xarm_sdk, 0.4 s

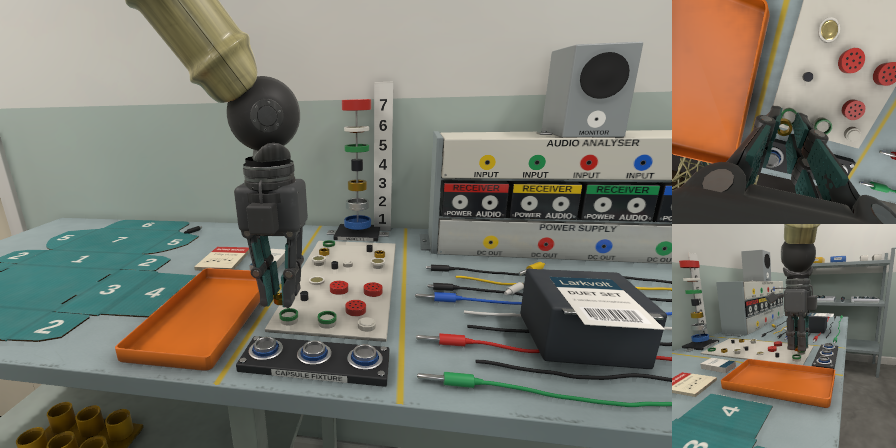R 503 -514 63, -1 -1 -100, -45 -90 1, 18. Base. Camera 5 -450 316, 91 -27 -31, -29 -96 -3
arm.set_servo_cartesian([503.1, -513.7, 63.1, 179.2, -0.1, -26.5])
arm.set_gripper_position(137)
base.move(0.0, 0.0, 0.0)

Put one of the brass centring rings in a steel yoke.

arm.set_servo_cartesian([482.7, -496.1, 60.9, 179.4, 0.4, -27.1])
arm.set_gripper_position(122)
base.move(0.2, 0.0, 0.0)
